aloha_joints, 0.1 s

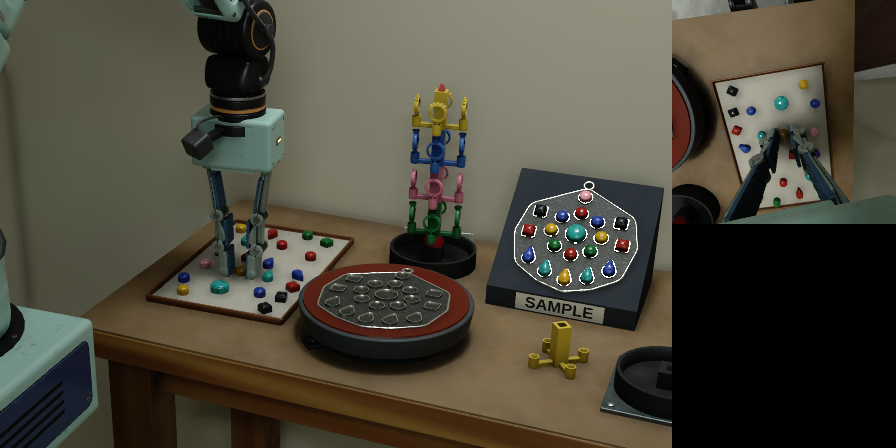R joints -5 46 -10 94 11 41 -16, 560 -22 25, -1 0 -100, -10 100 0, 20. Torso joints 411. Base. Camera -564 -524 575, 88 30 -38, 33 -94 2
[-0.080, 0.808, -0.168, 1.645, 0.185, 0.712, -0.274, 0.14, 0.411, 0.000, 0.000, 0.000]

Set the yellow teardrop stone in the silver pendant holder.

[-0.083, 0.807, -0.172, 1.645, 0.189, 0.714, -0.261, 0.06, 0.411, 0.000, 0.000, 0.000]
